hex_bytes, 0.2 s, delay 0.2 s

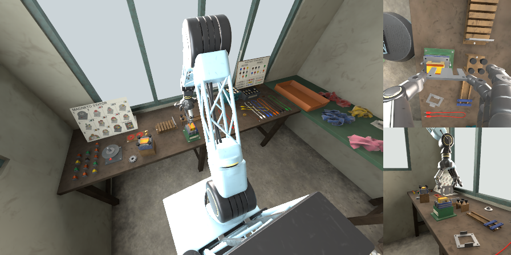R -27 715 742, 0 100 0, -37 0 93, 90, tips 0 -59 176, 30 97 176, 0 54 178, -30 102 174. Camera 924, 0 76 65, 100 0 0

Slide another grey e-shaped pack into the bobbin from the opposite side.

7417648AB80080080081A800800800800800800800800800800800800
